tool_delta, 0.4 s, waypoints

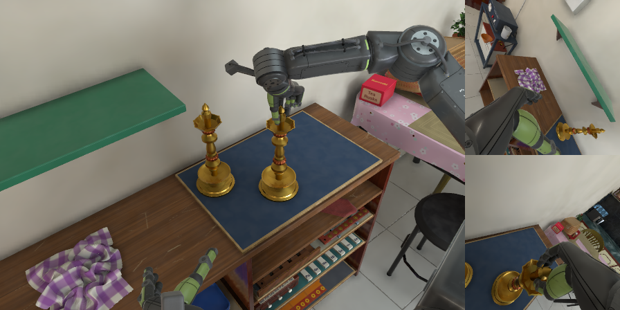R 90 558 775, 0 100 0, 45 0 89, 23, tips 14 28 124, 23 65 125, 6 66 125, -10 43 56, -22 42 51. L -117 510 313, 6 24 97, 91 -41 4, 96, tips 15 12 123, 21 -106 124, 4 -106 125, -13 -107 122, -28 -104 102. Base. Camera 841, -4 66 75, 100 6 0

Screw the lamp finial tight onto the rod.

R498499499500500404501t500499500i500502500m500500500r500500500l500500500 L500501500500500500500 B500500500
